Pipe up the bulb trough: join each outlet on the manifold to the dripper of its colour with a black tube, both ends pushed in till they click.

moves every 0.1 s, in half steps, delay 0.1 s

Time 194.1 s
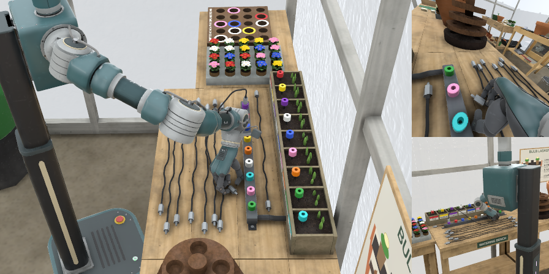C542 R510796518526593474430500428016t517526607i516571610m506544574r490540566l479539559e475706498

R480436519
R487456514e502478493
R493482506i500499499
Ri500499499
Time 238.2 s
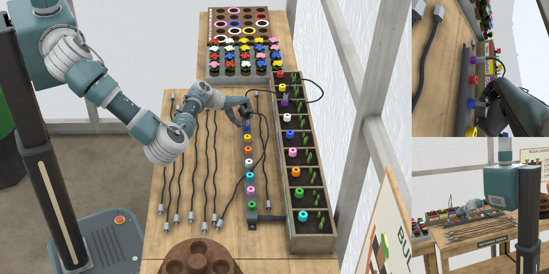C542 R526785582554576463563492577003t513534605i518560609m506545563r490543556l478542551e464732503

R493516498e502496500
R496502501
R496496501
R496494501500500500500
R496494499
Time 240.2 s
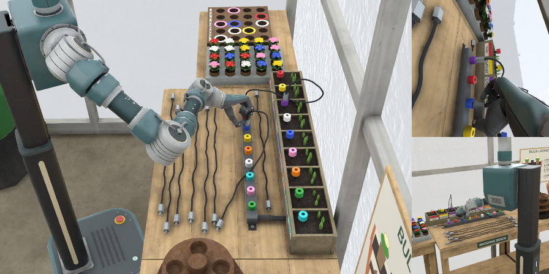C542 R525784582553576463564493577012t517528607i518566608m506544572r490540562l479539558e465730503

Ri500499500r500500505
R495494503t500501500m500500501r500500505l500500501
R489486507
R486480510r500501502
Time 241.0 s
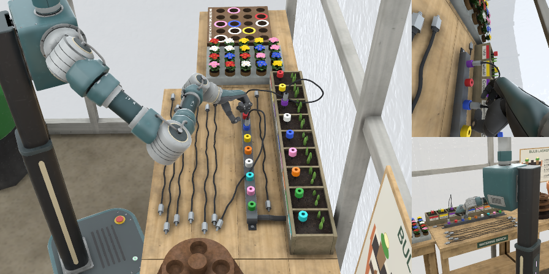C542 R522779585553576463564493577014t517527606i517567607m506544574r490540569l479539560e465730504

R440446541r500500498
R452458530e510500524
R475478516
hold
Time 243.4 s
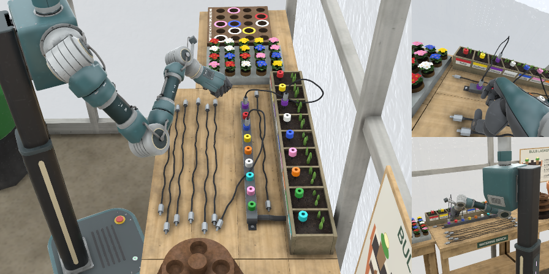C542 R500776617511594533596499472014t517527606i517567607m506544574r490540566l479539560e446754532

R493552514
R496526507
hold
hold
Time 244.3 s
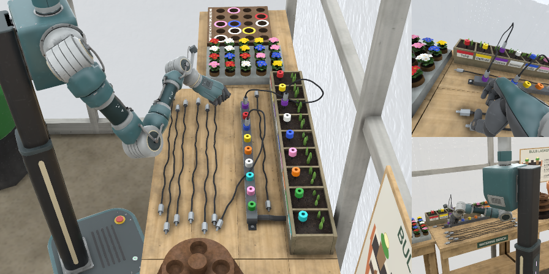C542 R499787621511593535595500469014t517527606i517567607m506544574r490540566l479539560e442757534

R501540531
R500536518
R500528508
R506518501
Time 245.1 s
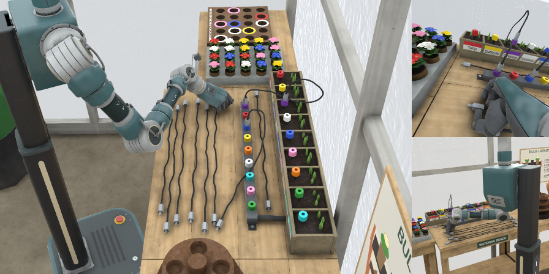C542 R503798626511593535596500470014t517526606i517567607m506544574r490540566l479539560e442757539

R500516500
R494512501
hold
Ri500500501
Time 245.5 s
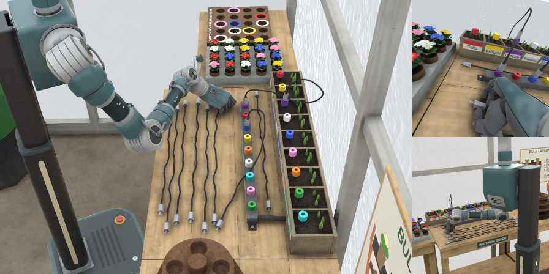C542 R504800627511593536596500470014t518527606i517567607m506544574r490540566l479539560e442757540

hold
Rt500502501i500498501
R496504501500498500500t500505500i501496500
Ri501495500
Ri500495500
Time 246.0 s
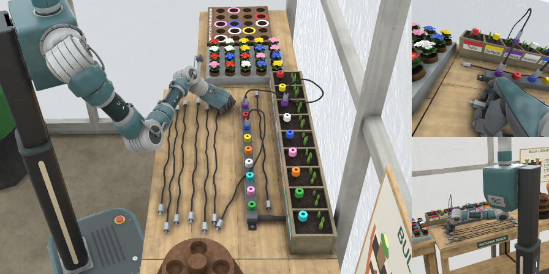C542 R504800627511593536596500471011t518528606i518566608m506544574r490540566l479539560e442757540

Rt499498500i500496500
R498504499500498500500t499497500i500496500
Ri500496500
R496502499498498500500i500496501
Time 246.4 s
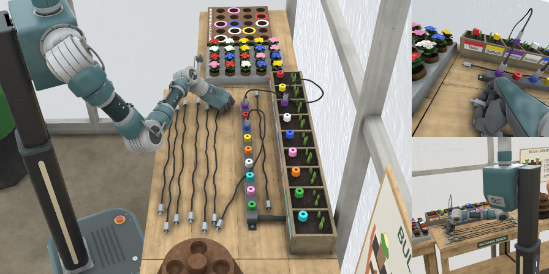C542 R504800627511593536596500472008t518529606i518561607m506544574r490540566l479539560e442757540

R496500499498498500500i501496501
R496492501i501495500
R497482503t500504499i500497498
R497470513t501512496i501492494m500500497r500500497l500500498
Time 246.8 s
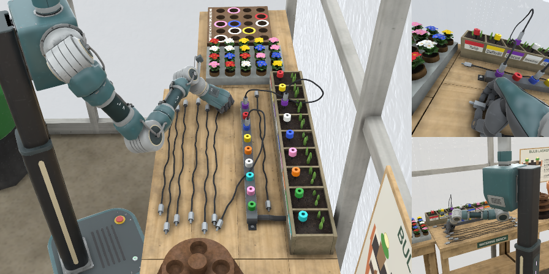C542 R504799626510593536596500473008t517527606i519557608m506544574r490540566l479539560e443756539

R497464523t501513495i501491494l501500497e515490519
R497462532t501508496i501494496m500500497r500500497
R496460536t501508496i501492497m500500497r500500497l501501497
R494460536m500500497r500500497
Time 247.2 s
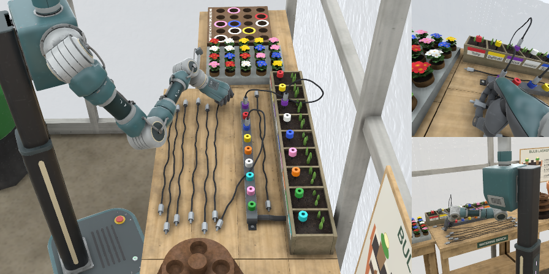C542 R504793631510593536596500473003t518532606i519557607m506544571r490540563l479539557e445755543

R496460534m500500497r500500497l500500498
R497476521m500500497r500500497l500500498
hold
R498500500i502490495m500500497r500501497l500501498
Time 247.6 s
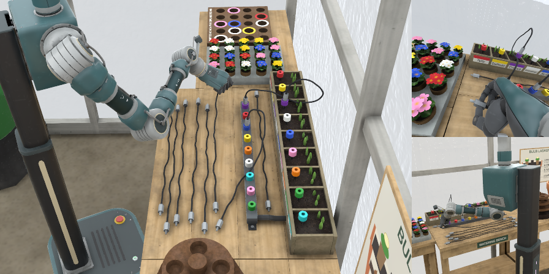C542 R504786637510593536596500473003t518533607i518557608m506544568r490540560l479539554e446753549

R498498500
R498498500498496500500m500500497l500501498
R500490498487480497500
R503482495476462494500m500501498r500501499l500501499
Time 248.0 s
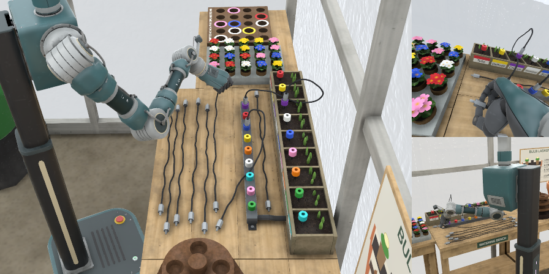C542 R504786637509593535597500474003t518533607i518557608m506544565r490541557l478541552e446753549

R504478493469450491500e546470476
R504478493471448491500e547468474
R502476493473448490500r499501499e543470473
R502476493474450488500e538472472
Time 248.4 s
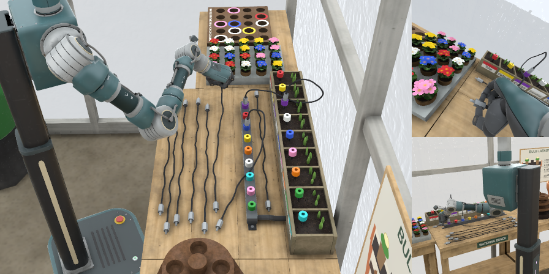C542 R505782635506598519600493506004t518532607i518557608m506545563r490542557l478541551e454748544

R502474491476450485500
R502474491479450482500
R504472491481450480500
R503470489481452480500
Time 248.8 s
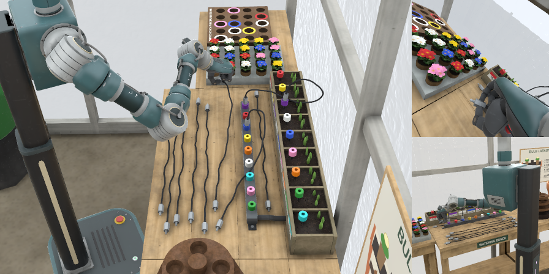C542 R506777633512599505589487543004t518532607i518557608m506545563r490542556l478542551e462742538

R503470489482454478500
R503468489484454475500
R505468486485456473500e527464458
R506468482485458471500e526462456
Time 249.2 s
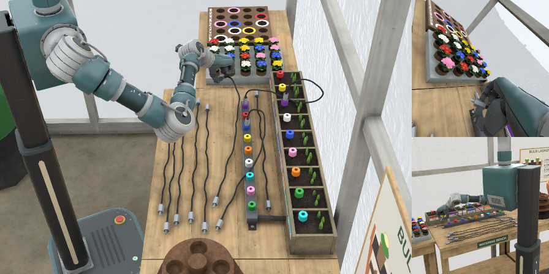C542 R508771630527596498567482573004t518532607i518557608m506545563r490542556l478542551e468736531

R505474478486460466500e520466454
R506480474485462465500e512472450
R508490467485464465500
R509498463485466463500
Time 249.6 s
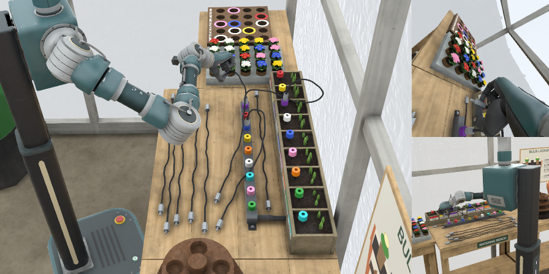C542 R511765625549587499538479590004t518532607i518557608m506545563r490542556l478542551e472729521

R510508456484468459500
R509512453481470457500
R512514450481474457500
R512516450482480459500
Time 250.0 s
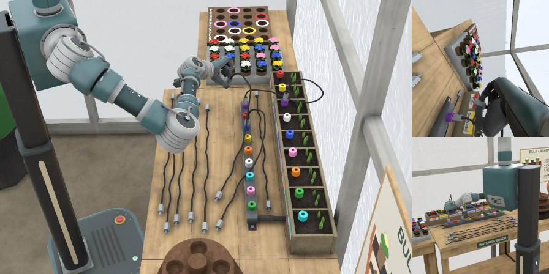C542 R514765618569572504512483598004t518532607i518557608m506545563r490542556l478542551e471726509

R514520449485488465500
R519522452489498470500
R526526456494508475500t500507494i502491496r500501500
R532532463499514480500e474528494
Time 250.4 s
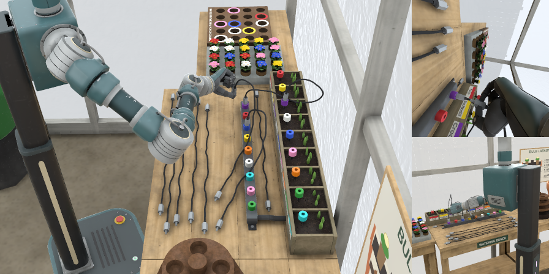C542 R518768607586551506496494600004t518532607i518557608m506545563r490542556l478542551e466726500

R536538471501518479500e477534506
R536538477500516482500e479536513
R521526487499510488500t500508494i501489495e484526510
R507508494t500507495i501490496e493510504
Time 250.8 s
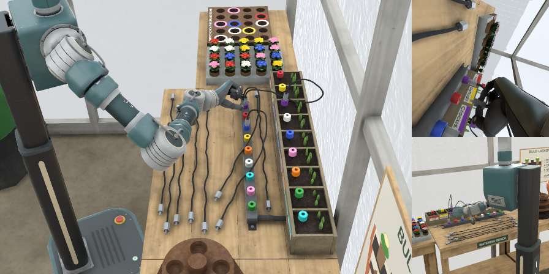C542 R526776598593536495507496600003t518533606i520558608m506545563r490543556l478542551e461733500

Re498502500
hold
hold
R501506504508502490500
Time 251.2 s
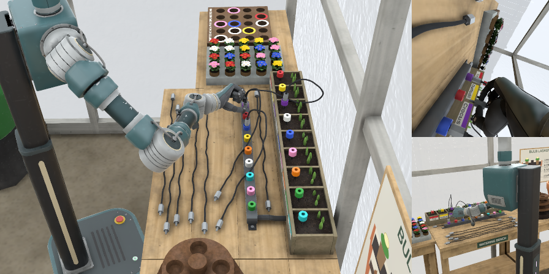C542 R527777597594534494508496600003t518533606i520558609m506545563r490543556l478542551e460734501

R505512505516502482500
R501516504517500484500t500508495i500489494
R500512502512500489500t500507495i500490495
R499510502
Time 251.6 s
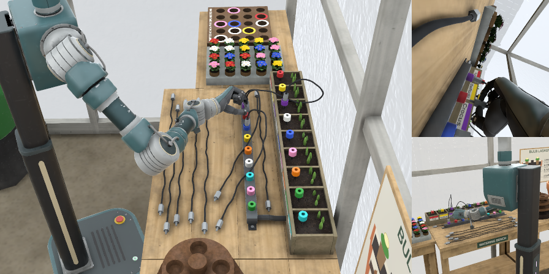C542 R528779598596526496508487599003t518533606i519558608m506545563r490543556l478542551e456740502

R499508502501500496500
R498508500
R498508500
R498508500
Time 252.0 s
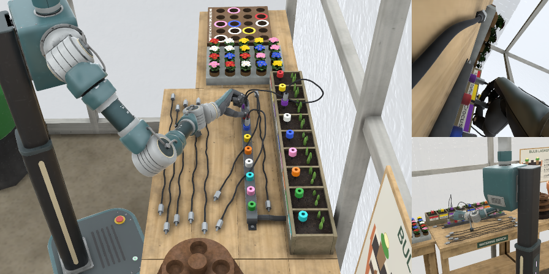C542 R528781598597523496507484598003t518533606i518558608m506545563r490543556l478542551e454742504

R498510500t501508495i502488494
Rt502510493i503486492
Rt502512492i503484491
Rt503514491i504483489
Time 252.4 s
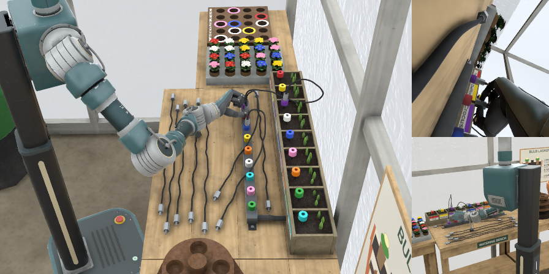C542 R528781599597523497507484598003t516534606i518558608m506545563r490543556l478542551e454742504

Rt503516490i504481488
Ri504480488
Ri504481488
Rt504516490
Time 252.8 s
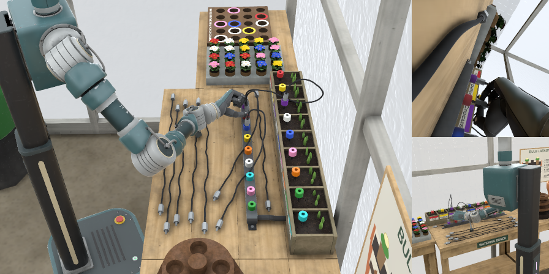C542 R529781598597523497507484598002t516534606i518558608m506545563r490543556l478542551e454742504

R496502499
R496496499
R498490499
R498484500500500500500
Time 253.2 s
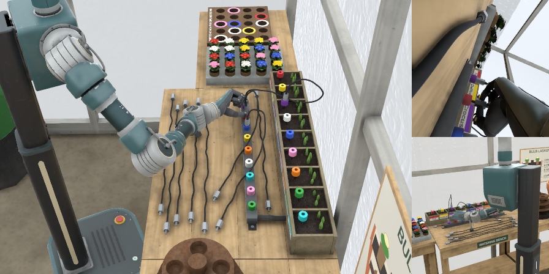C542 R528781598597523496507484598002t517534606i519558608m506545563r490543556l478542551e454742504

R496484501t502513492i503484491r500500499l500500499
Rt501509494i502488494m500501499r500501499l500501499
Rt501506496i502491496
hold
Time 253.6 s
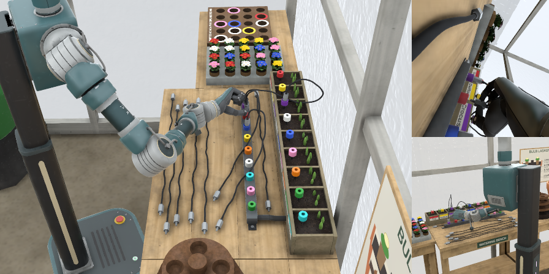C542 R528779598597523496507484598002t518534606i519557608m506545563r490543556l478542551e454741503

Ri502490495
R494502501494500501500
R490504500486500503500
R492506500486500503500
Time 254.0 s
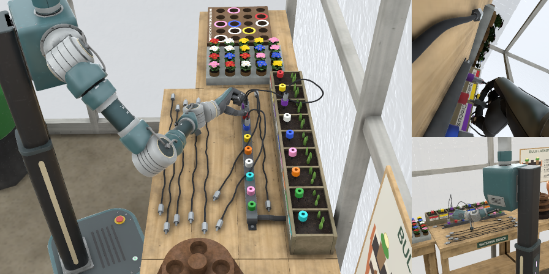C542 R528779598597523496508484598003t518533606i520558608m506546562r490544555l478543550e454741503

R496508499
R498508500
R498508500
R498508500e503500503
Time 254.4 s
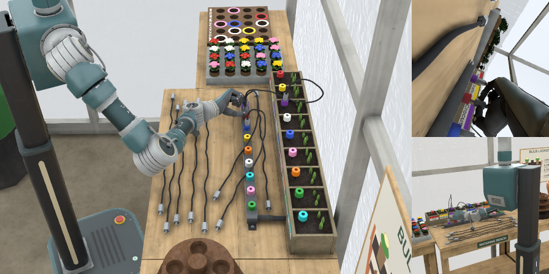C542 R527781598597525495508491599004t518533606i519558608m506546562r490544555l478543550e455741503

R496510501m500499501l501499501e503500503
R498510500t501509494i501487493
Rt502511493i502485492
Rt502513492i501484490r500499500
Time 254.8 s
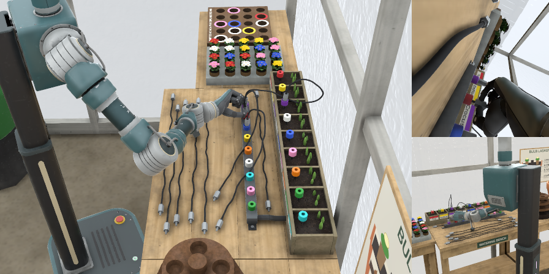C542 R527782598597525495508491599003t517534606i521558608m506545562r490544555l478542551e455741504

Rt503515491i499482489
Rt504517489i503481488
hold
hold
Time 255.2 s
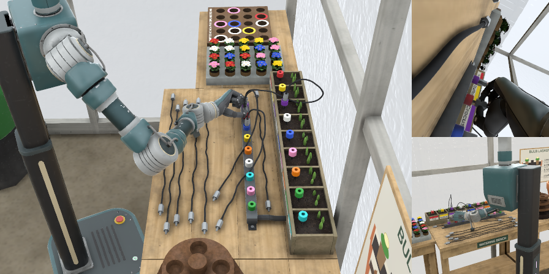C542 R527782598597525495508491599002t517534606i519557608m506545563r490543556l478542551e455741504

R498504500499500515500t504515491i504483490
R498504500497500532500
R496504501497498538500t503513491i503484491
R494504501497498538500t503513491
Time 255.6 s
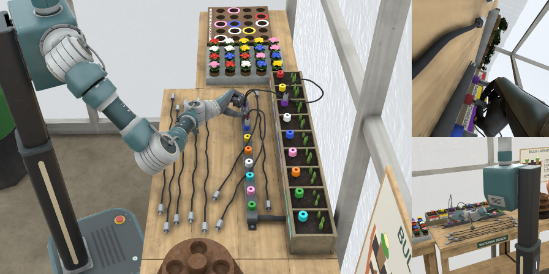C542 R528782598595531495508492599002t517534606i518557608m506545563r490543556l478542551e457738503

R494502501497498538500i503485491
R492504500497496538500t503513492
R490504500497496540500
R488504501497498538500t502515492i503482490
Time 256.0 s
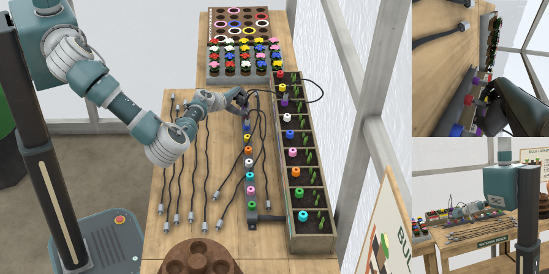C542 R528783598584555494509496599002t517534606i519558608m506545563r490543556l478542551e465730502

R488504501498498533500
R488506501499498529500
R487510499
R487514497
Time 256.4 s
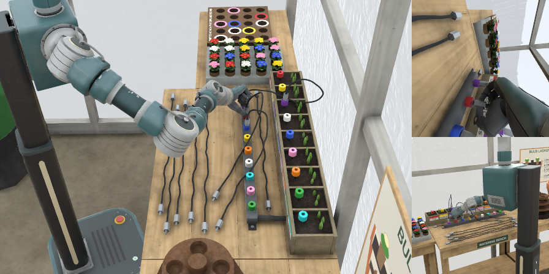C542 R528784598567574495508500600003t516533607i518558609m506545563r490543555l478542551e471721502

R485518498499500504500
R485520498
R487520497
hold
